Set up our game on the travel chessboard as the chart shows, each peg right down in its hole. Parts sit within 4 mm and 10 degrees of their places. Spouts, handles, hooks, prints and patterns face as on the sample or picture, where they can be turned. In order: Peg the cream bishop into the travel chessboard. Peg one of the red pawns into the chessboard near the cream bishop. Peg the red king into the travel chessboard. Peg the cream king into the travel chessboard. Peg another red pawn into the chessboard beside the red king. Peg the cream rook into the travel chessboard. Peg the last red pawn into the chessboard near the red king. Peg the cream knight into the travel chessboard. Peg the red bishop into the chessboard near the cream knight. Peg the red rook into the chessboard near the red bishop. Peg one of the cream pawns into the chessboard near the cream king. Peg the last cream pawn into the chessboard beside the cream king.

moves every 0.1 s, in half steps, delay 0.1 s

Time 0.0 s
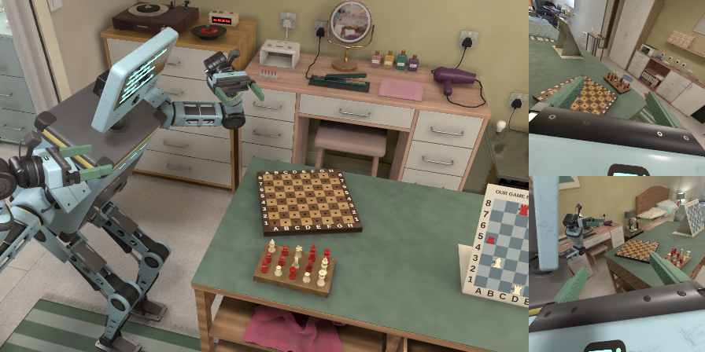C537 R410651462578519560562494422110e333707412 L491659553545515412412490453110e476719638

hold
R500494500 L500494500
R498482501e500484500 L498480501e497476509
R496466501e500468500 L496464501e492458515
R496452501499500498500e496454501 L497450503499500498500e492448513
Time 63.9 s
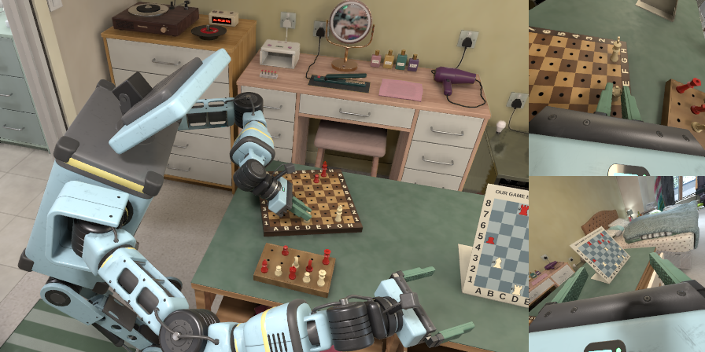C537 R592671379594508533531514406110e470692374 L539717488580559493491500400017e494677570

L502510501
L502504501501500504510
L502504501501500504508
hold
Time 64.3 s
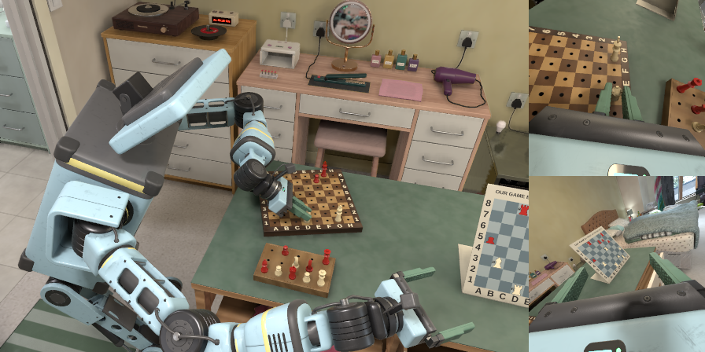C537 R592671379594508533531515406110e470692374 L539718488579561493491500400025e494677570

L499498498
L498496499
L500486500
L500476500
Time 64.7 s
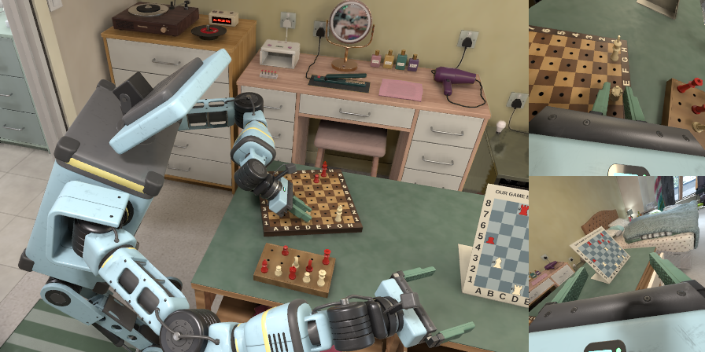C537 R592671379594508533532515406110e470692374 L539717488579561493491500400025e494676570

L499464498
L496458495500502500500e498472501
L491464482499508498500e498474494
L482474466499516498500
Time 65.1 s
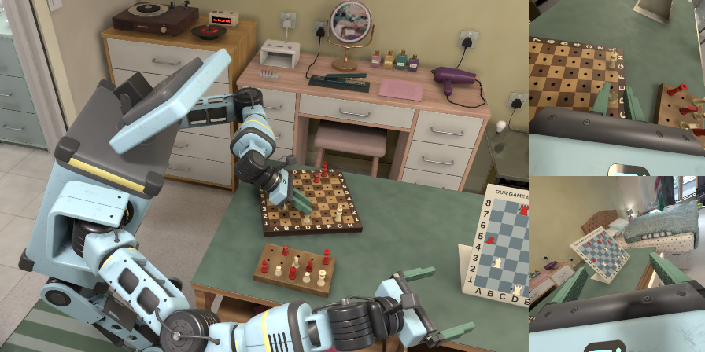C537 R592671379594508533531514406110e470692374 L538709486579560491488500401025e494671569

L473482449499526498500
L468490438499532496497
L464496431499534496500
L461500428499534496500e503500481
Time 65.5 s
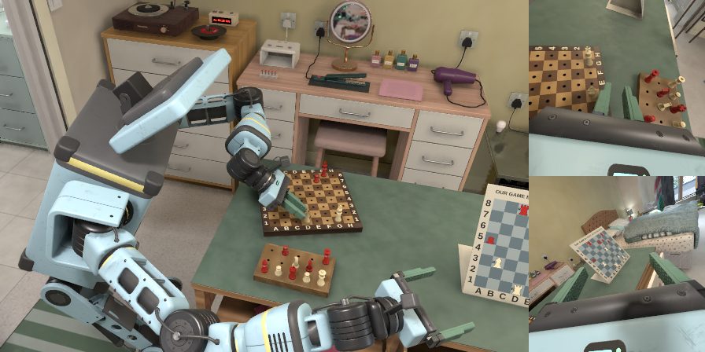C537 R592671379594508533531515406110e470692374 L531706474576559473467501406022e494671566

L462502432499534496500e502502479
L466506437499532496500e502508479
L470510446498526499500e502508485
L476514459498520499500
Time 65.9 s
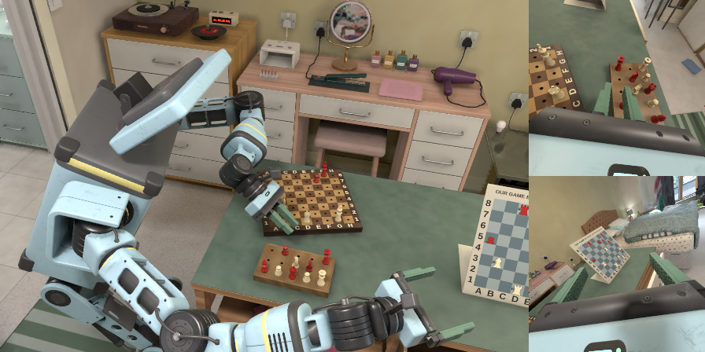C537 R592671379594508533531515406110e470692374 L524707461570557457447501415022e495672562

L484516473499514498500
L492520486500508500500
L499514496
hold
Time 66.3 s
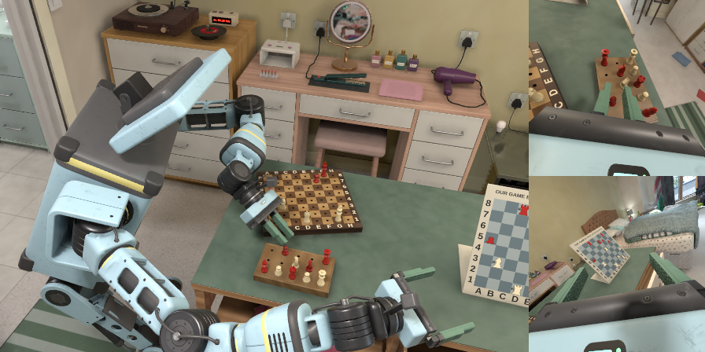C537 R592671379594508533531515406110e470692374 L521711456566556451440501420022e495674560

L500502500
L500502500
hold
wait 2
L500510500
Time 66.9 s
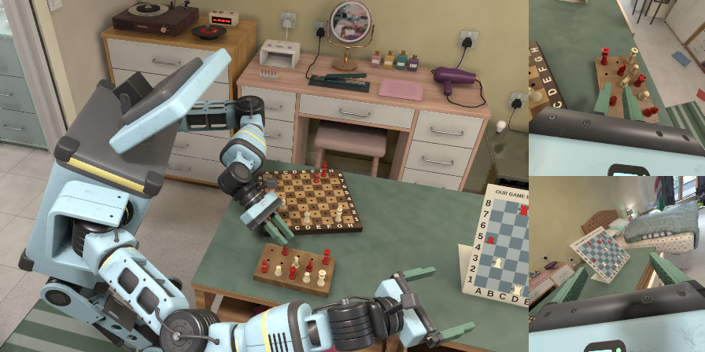C537 R592671379594508533531515406110e470692374 L521711456566556451440501420022e495675560

L498522501
L501530502
L501530502
L500524500
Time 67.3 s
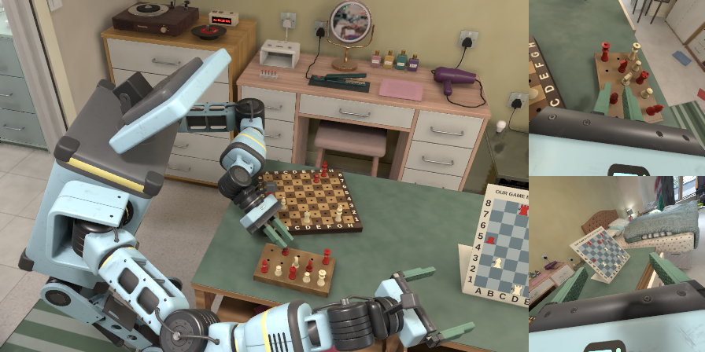C537 R592671379594508533531515406110e470692374 L521716456566556451440501420022e495679560

L500518500
hold
hold
L500500500
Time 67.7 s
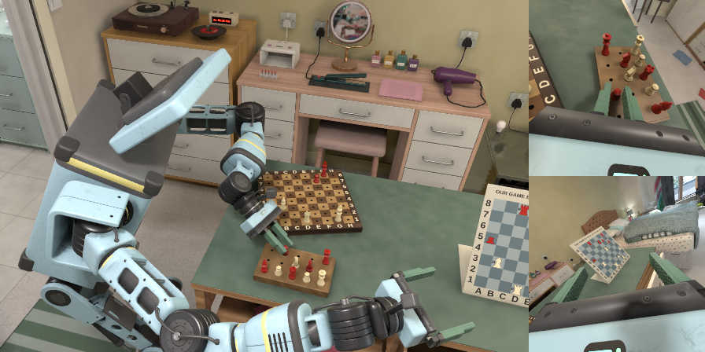C537 R592671379594508533531515406110e470692374 L521719456566556451440501420022e495681560

L500500500500500500479
hold
hold
hold
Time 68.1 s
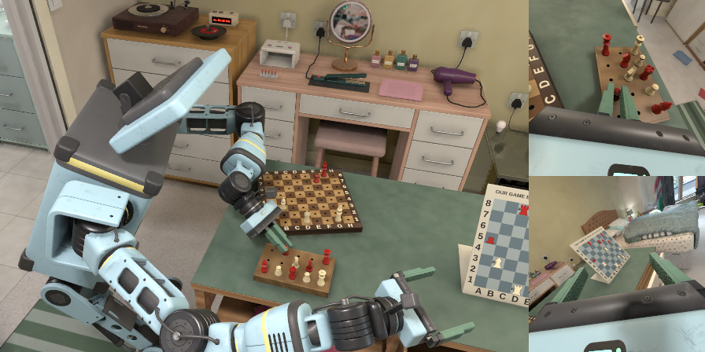C537 R592671379594508533531515406110e470692374 L521719456566556451440501420012e495681560

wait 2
L500486500e500484500
L501470502e500474500
L506454513e498468515
L514446527500498500500e497468526
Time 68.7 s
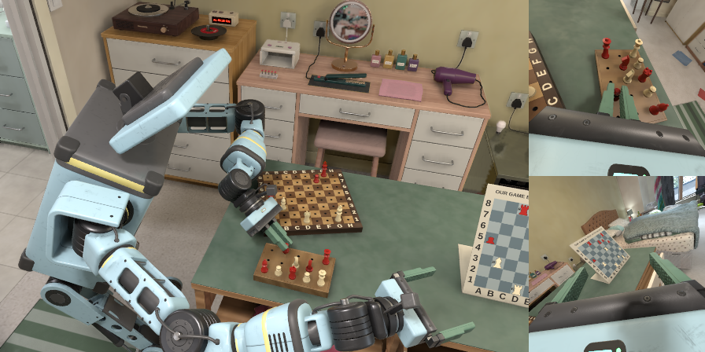C537 R592671379594508533531515406110e470692374 L521715456566556451440501420012e495676561

L529448552500494500500e493466550
L541462578501490502500e489476565
L548470590500490500500e485486579
L552486597500490500500e480496585
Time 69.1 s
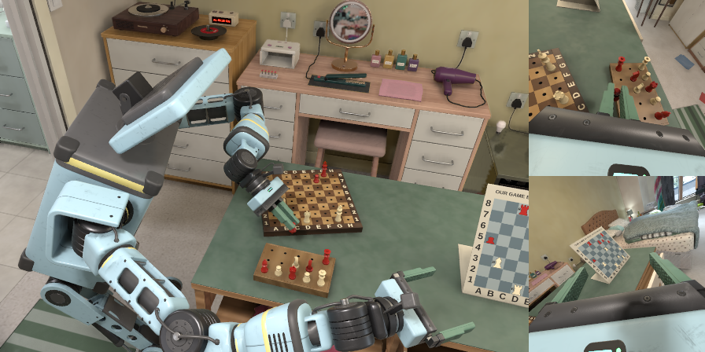C537 R592671379594508533532515406110e470692374 L528705470569557454444501417012e493671575

L553490599500488500500e477498579
L551498600500488500500e473498574
L552502597500490500500
L553504599500488500500
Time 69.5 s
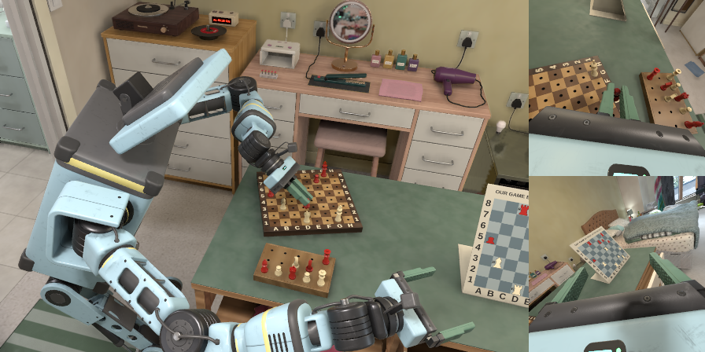C537 R592671379594508533532514406110e470692374 L540703492572556460451501413012e487671592

L553510599500488500500e468512563
L552512597500490500500e468506555
L550516596500488500500e468510550
L546522589500490500500e472514541
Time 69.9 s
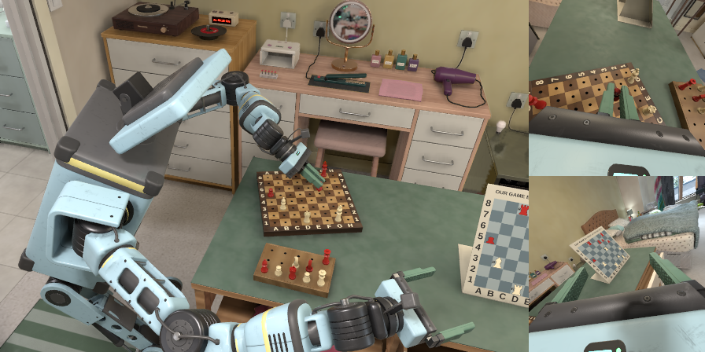C537 R592671379594508533532515406110e470692374 L552705513575557466459500409012e479673605

L537532573500492500500e478516531
L527532553500494500500
L514534529502496499500
L507526510
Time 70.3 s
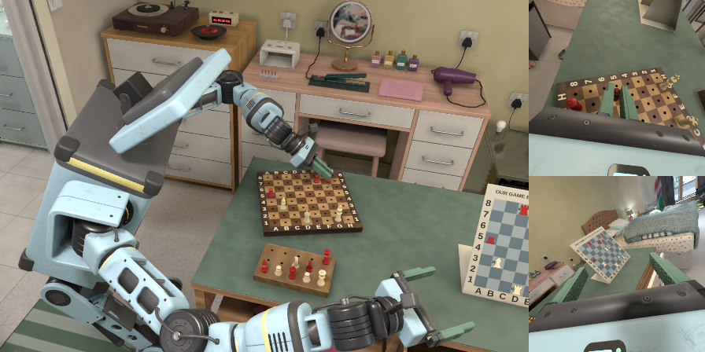C537 R592671379594508533531514406110e470692374 L559712528577557471464500407012e476677610

L501516502
L499506498
L499502498
hold
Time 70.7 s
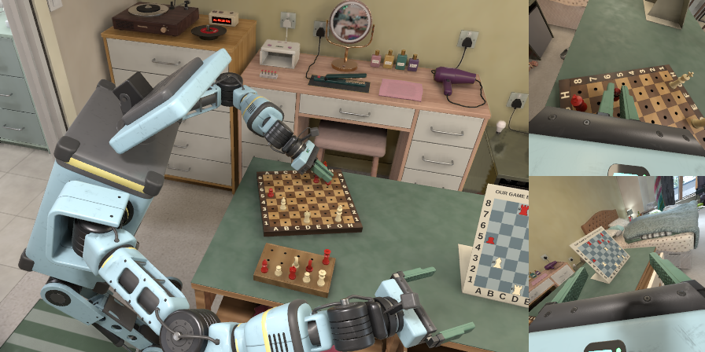C537 R592671379594508533531515406110e470692374 L560715528577557471464501407012e476678610

hold
L500500500
L500502500
L498506499
L498508499
L500510500
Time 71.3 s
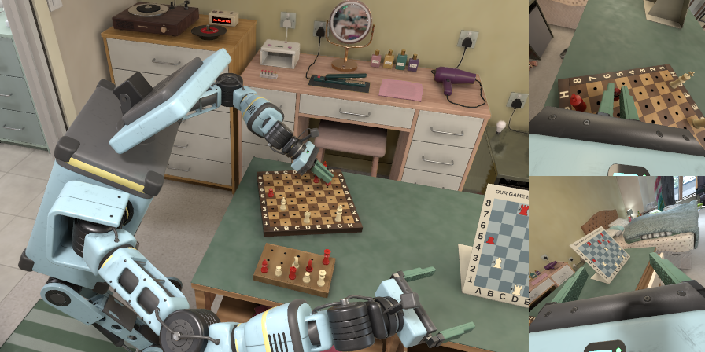C537 R592671379594508533531515406110e470692374 L559716528577557471464501407012e476679610

L500510500
L500510500
L500510500
L500510500
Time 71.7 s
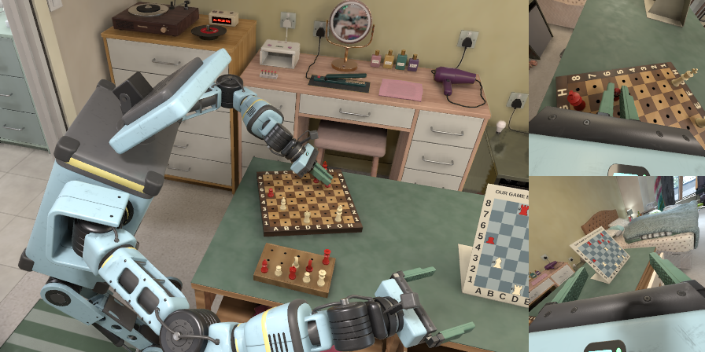C537 R592671379594508533531515406110e470692374 L559718528577557471464501407012e476680610

L500510500
L500510500
L500514500
L500518500
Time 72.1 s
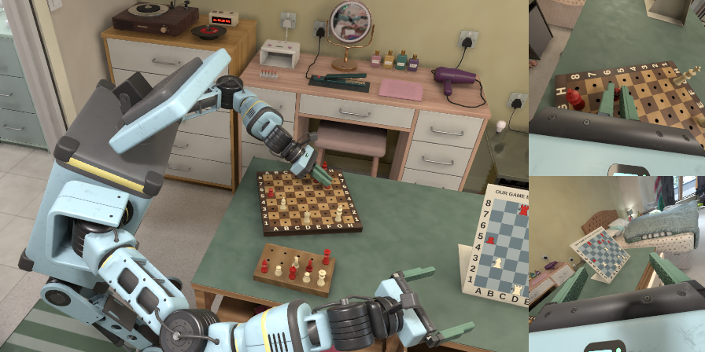C537 R592671379594508533532514406110e470692374 L559719528578556471464501407012e476681610

hold
hold
L500510500
L500504500499500504510
L500504500499500504509
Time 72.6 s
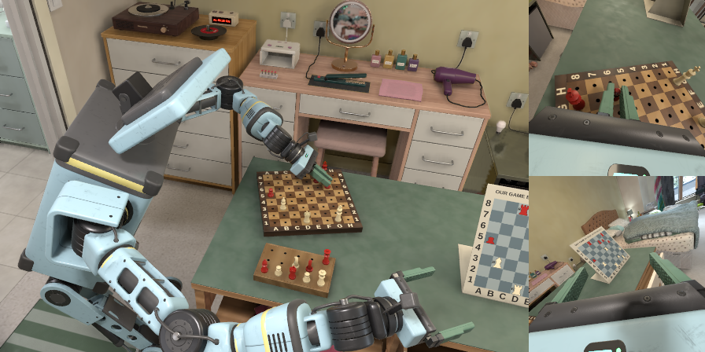C537 R592671379594508533531515406110e470692374 L559719528578556471464501407012e476681610

hold
L500498500500500500500
L500496500
L500486500e500486500
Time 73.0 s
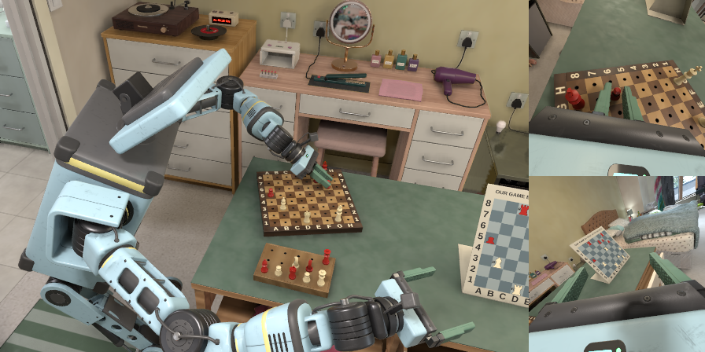C537 R592671379594508533531515406110e470692374 L559719528577557471464500407021e476681610

L499474498500502500500e500478500
L496458487500508500500
L491448474500516500500
L484448459499524498500
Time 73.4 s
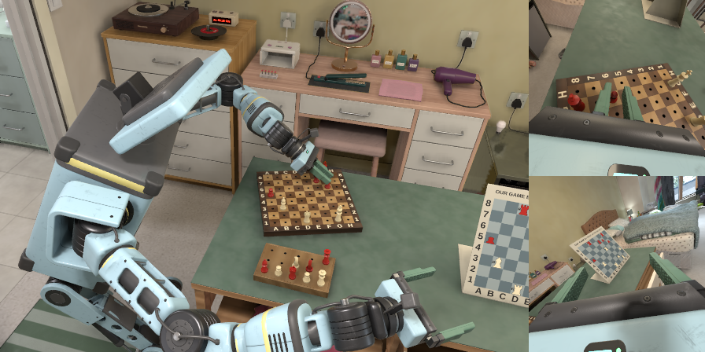C537 R592671379594508533531515406110e470692374 L559712526576557468460501408021e476676610

L481460447500530500500
L477472442498534501500e507476488
L477478442498536501500
L477486440500536500500
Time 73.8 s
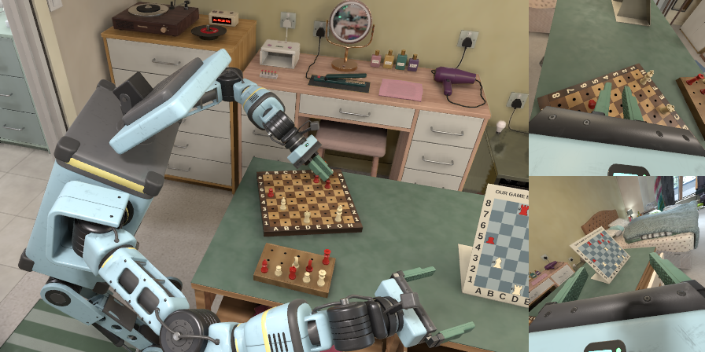C537 R592671379594508533531515406110e470692374 L555705516568557453443500418021e477672608

L477490440499536498500
L477494440499536498500
L477496440500536500500
L477498442500536500500
